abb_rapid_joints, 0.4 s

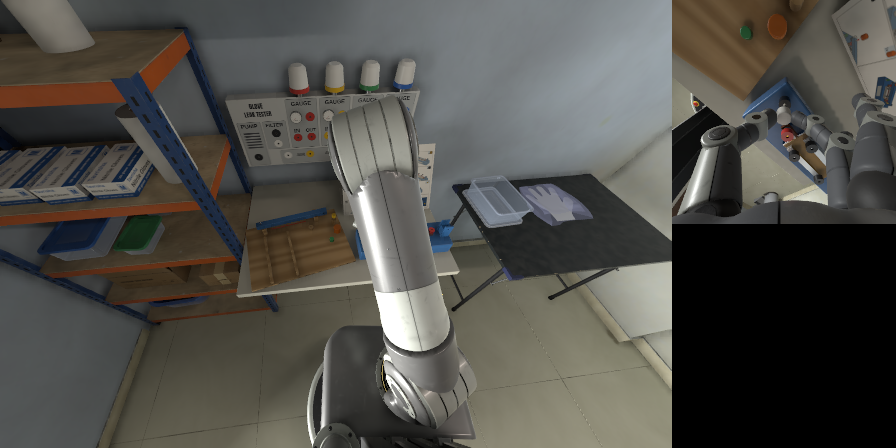R joints -33 34 -34 109 12 52 5, 575 56 980, 0 0 -100, 84 -55 0, 16, tips 0 -21 175, 30 97 176, 0 19 178, -30 95 175. Torso joints 820. Base. Camera 15 158 1682, 61 1 -79, 2 -100 0
MoveAbsJ [-33.5,34.0,-33.8,108.7,12.4,52.4,4.6], vmax, fine, tool0;
g_MoveTo 16.4;
Set_thumb [0.0,-20.9,175.2];
Set_index [30.3,96.9,175.9];
Set_middle [0.0,18.8,177.5];
Set_ring [-30.3,95.2,175.5];
Set_torso [820.2];
Set_base [0.0,0.0,0.0];

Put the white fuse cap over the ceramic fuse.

MoveAbsJ [-33.4,34.0,-33.9,108.7,12.2,52.4,4.5], vmax, fine, tool0;
g_MoveTo 1.6;
Set_thumb [0.0,-13.0,172.2];
Set_index [30.3,97.2,175.8];
Set_middle [0.0,5.0,172.5];
Set_ring [-30.3,94.7,175.7];
